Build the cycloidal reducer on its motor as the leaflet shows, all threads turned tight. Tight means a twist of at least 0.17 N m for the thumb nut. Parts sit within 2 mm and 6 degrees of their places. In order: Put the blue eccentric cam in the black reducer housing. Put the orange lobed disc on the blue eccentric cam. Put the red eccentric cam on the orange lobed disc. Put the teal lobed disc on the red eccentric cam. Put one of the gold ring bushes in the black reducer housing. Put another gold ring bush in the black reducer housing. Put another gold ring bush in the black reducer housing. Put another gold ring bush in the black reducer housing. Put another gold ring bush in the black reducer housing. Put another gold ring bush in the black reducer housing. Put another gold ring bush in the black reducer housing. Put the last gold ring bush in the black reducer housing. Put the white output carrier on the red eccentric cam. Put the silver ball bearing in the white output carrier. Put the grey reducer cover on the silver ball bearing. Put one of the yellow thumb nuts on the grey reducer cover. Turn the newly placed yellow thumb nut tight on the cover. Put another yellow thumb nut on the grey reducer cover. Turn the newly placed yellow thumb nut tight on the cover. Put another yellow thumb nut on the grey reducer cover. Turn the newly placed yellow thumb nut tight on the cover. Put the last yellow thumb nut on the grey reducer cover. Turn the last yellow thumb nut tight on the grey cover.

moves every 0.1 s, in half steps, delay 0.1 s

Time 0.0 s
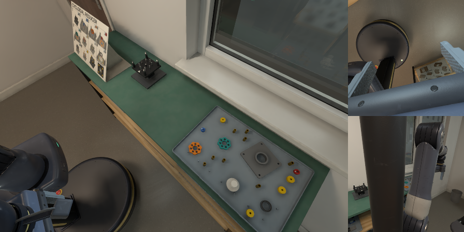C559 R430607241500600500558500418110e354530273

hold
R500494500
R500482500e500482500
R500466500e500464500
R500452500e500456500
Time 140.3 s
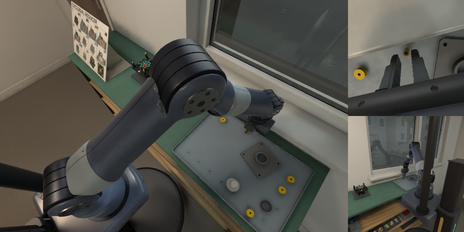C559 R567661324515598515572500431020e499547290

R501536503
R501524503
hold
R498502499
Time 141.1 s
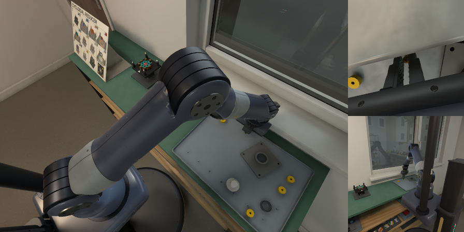C559 R567667325515598515572500431011e502551291

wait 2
R495478497
R486456500
R459442520500496500500
R431440547500490500500
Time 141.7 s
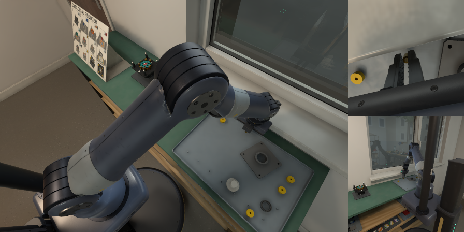C559 R566663325515598515572500431010e500548291

R412450568500486500500
R405464578500482500500
R403472584500478500500
R402476586502478501500
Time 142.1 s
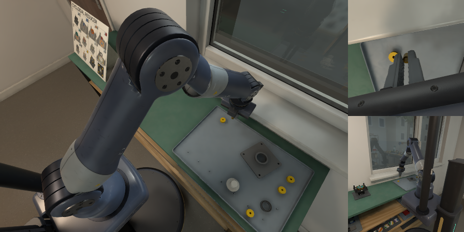C559 R549653339514598516578499438010e488537296

R402478586501480503500
R403476584501480503500
R403476584502478501500
R403476584500478500500
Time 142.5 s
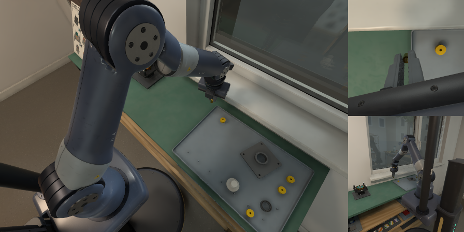C559 R528648358510598518587500451010e476533303

R403476584500480500500
R405476585502480501500
R405476585502478501500
R403476584502478501500
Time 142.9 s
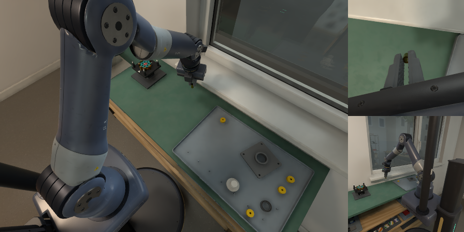C559 R507643376508598519594499466010e465531311

R404476582502480501500
R403476584500478500500
R405476585500478500500
R403476584502480501500
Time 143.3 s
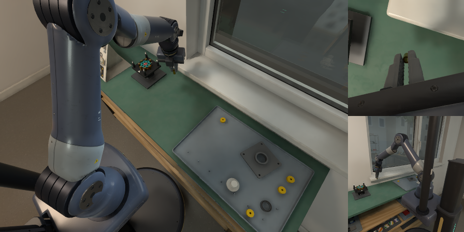C559 R485638395504598520598499482010e455533318

R404478582502480501500
R409484579500480500500
R422496568500486500500
R440508551502494501500
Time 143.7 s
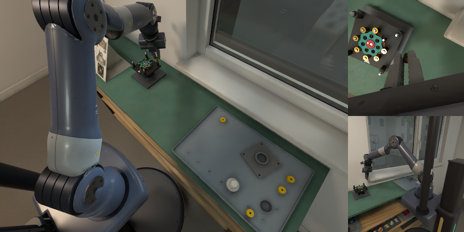C559 R465634414501598520600499497010e447539327

R466516528
R489516509
R498514499
R501510498
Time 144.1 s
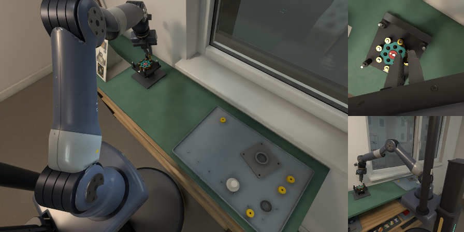C559 R456637422500598521600500500010e443544332

hold
R501500496
R501498496
hold
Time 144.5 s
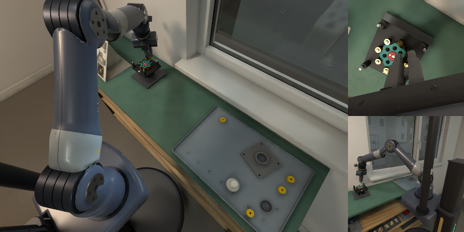C559 R456639422500598521600500500010e443545333

R501500498
R499510497
R499520497
R501522498
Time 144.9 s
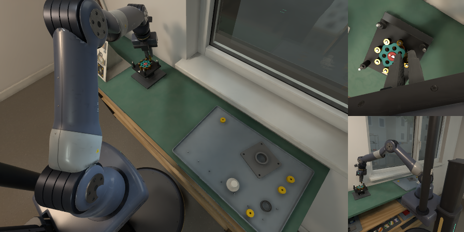C559 R456640422500598521600500500010e443545333

R501520498
R502518497
R499520497
R499522497
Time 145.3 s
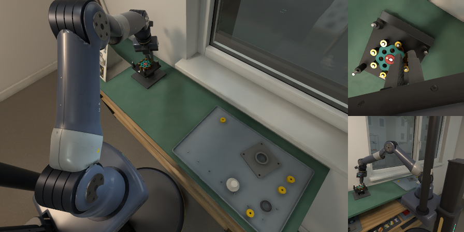C559 R456644421500598521600500500010e444547335

R499518497
R499514497
R499512497
hold
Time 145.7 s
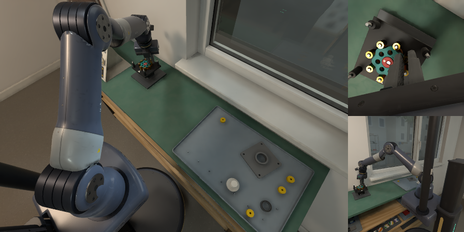C559 R456649421500598521600500499010e444549336

hold
hold
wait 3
R501498496
hold
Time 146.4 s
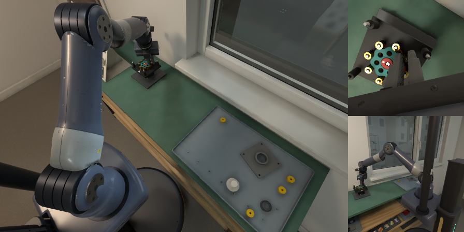C559 R456650421500598521600500499010e444550336

hold
hold
R501498498500500500510
R501498498500500500506
hold
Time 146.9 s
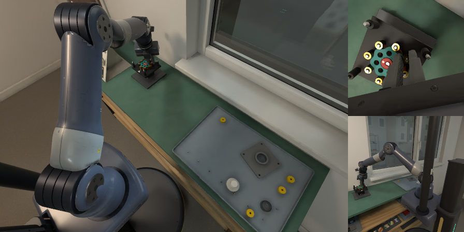C559 R456650421500598521600500500017e444550336

hold
R501488496
R502470494
R511456476500500500523
R529456444502502501500
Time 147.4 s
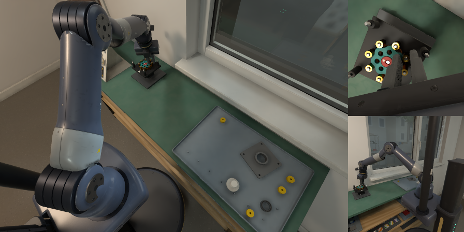C559 R457647421500598521600500499016e444548335

R545468414503508499500
R555484395503514499500
R561498387504516501500
R562506385506516499500
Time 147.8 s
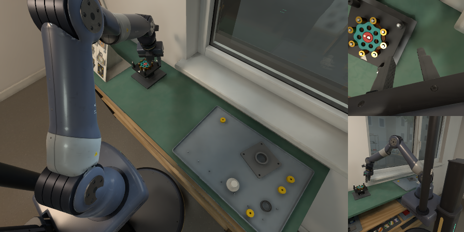C559 R466641405502597523600500494039e447535323

R561508387506518499500
R561506387504518498500
R562506385504518498500
R561508387503518499500
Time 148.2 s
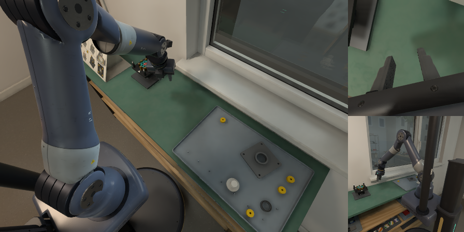C559 R479642380505596526598500481039e452525310

R563508388503518499500
R563508388504518498500
R562508385504518498500
R561508387504516498500
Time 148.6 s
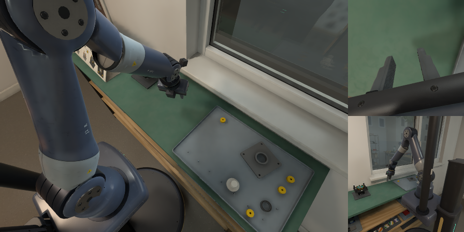C559 R493644356510595529595500468039e458520297

R562508389505518496500
R564510386505518496500
R563508388504518498500
R564508386504518498500
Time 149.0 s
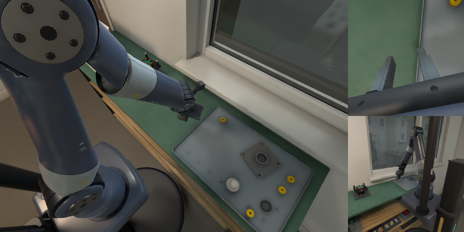C559 R507646331515594531590500455039e463518286

R563510388504518498500
R563510388502518497500
R564508389502516497500
R564508389503516495500
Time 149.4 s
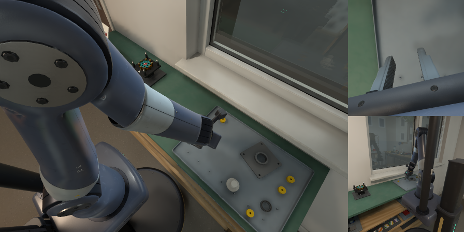C559 R520648307521593531583500444039e471518275

R564510389503518495500
R564514386502518497500
R559518397502514497500
R547526418501508498500
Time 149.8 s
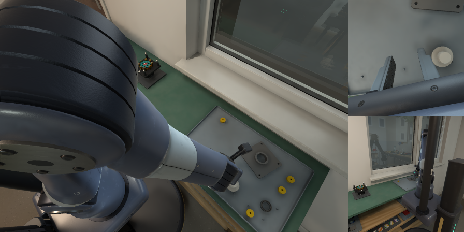C559 R534650282527591531575500433039e479521262

R533530445
R517526473
R506518492
hold
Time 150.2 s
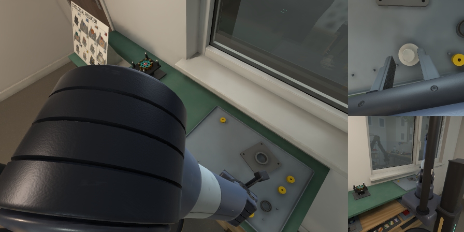C559 R541656269529591531572500431039e486527255

hold
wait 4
R499500502
hold
R499500502
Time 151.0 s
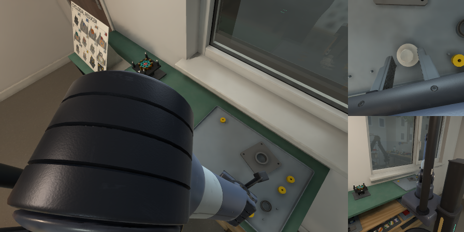C559 R542657269529591530572500431039e487528255

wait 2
R500510500
R500520500
R500526500501502498500
R500528500
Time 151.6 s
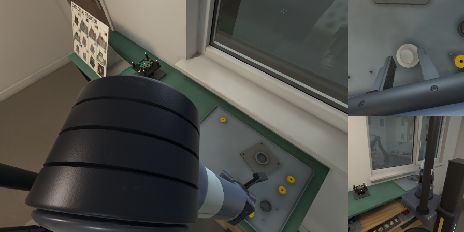C559 R542660269529591530572500431039e489529255

R500524500500500500500
R500518500
R498510499
hold
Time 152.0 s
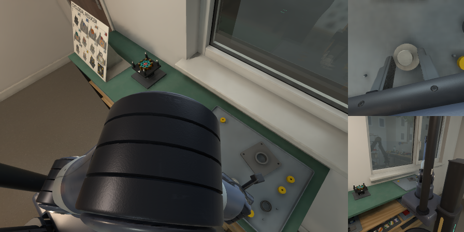C559 R542665269529591530572500431039e493533254

hold
R499498502500500500461
hold
hold
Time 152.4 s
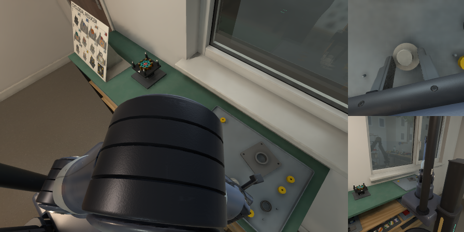C559 R542665269529591530572500431038e493533254

hold
hold
hold
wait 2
R498476499
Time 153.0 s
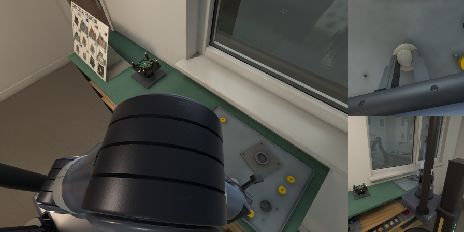C559 R542665269529591530572500431023e493533254

R497448501
R493412507500504500500
R488388518500506500500
R473384540500510500500
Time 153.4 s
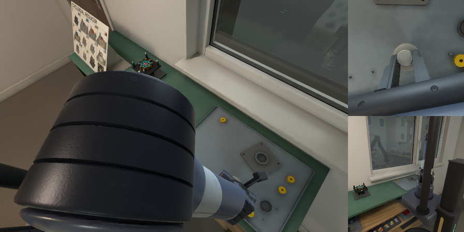C559 R541655270530591530571500430023e485526256

R461400560500512500500
R448434583500514500500
R438464601502514501500
R434486610502514501500
